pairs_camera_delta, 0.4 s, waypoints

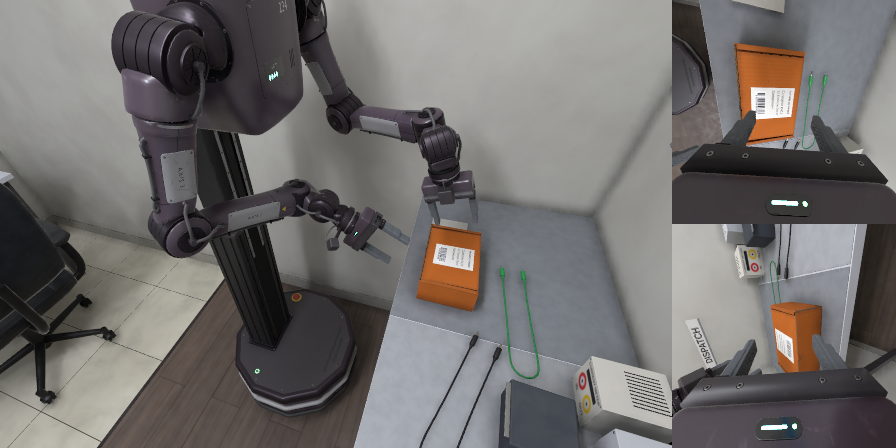R 148 63 838, 85 52 5, -39 57 72, 80. L 299 -14 837, 37 76 53, 86 -8 -50, 80. Base. Camera 753, -5 -75 -66

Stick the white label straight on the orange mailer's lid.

done
